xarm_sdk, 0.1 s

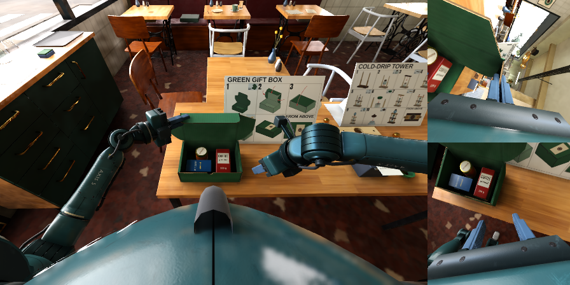R 377 -155 188, 35 21 -91, 50 -87 0, 59. L 538 95 231, 60 -79 -12, 20 0 98, 2. Base. Head 0 50. Camera 105 0 618, 64 0 -76, 0 -100 0
right.set_servo_cartesian([377.1, -155.4, 187.7, -179.7, -23.9, 29.9])
right.set_gripper_position(453)
left.set_servo_cartesian([538.4, 95.1, 231.3, 97.2, 9.2, 38.1])
left.set_gripper_position(16)
base.move(0.0, 0.0, 0.0)
head.move(-0.1, 50.0)

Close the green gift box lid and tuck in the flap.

right.set_servo_cartesian([378.1, -155.5, 187.3, -179.7, -23.8, 29.8])
left.set_servo_cartesian([538.6, 93.7, 215.3, 92.7, 2.7, 37.1])
left.set_gripper_position(3)
base.move(0.0, -0.1, 0.0)
